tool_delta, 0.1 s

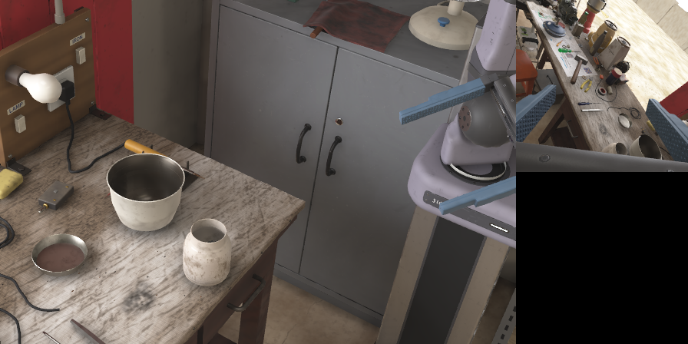R 280 589 795, -91 37 -18, -34 -42 84, 128. Camera 1066, 5 62 78, 100 -9 0

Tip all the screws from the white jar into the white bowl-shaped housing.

hold
